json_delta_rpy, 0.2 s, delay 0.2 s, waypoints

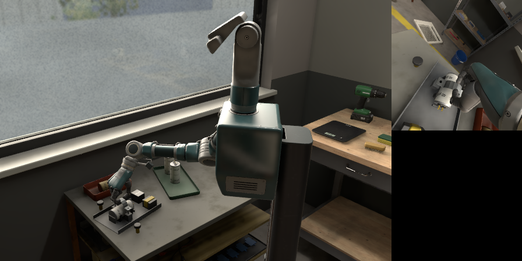R 540 -309 899, 2 -2 -100, 52 85 -1, 8, tips 17 30 107, 18 61 108, 6 45 63, -10 43 56, -22 42 51. Base. Camera 31 973 1800, 14 -91 -39, -99 -16 1

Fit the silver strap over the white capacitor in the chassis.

{"arm": {"position": {"x": 1.1, "y": 1.4, "z": -8.8}, "rotation": {"roll": 0.3, "pitch": 0.1, "yaw": 0.4}, "grip": 0.00, "thumb": {"thumb_x": 1.0, "thumb_y": 4.0, "thumb_z": -4.0}, "index": {"index_x": 0.8, "index_y": -5.0, "index_z": -3.4}, "middle": {"middle_x": 0.0, "middle_y": 0.0, "middle_z": -0.1}, "ring": {"ring_x": 0.7, "ring_y": -0.9, "ring_z": 1.0}, "little": {"little_x": 0.6, "little_y": -0.4, "little_z": 0.2}}, "base": {"forward": -0.1, "left": -0.2, "turn_left": 0.0}}
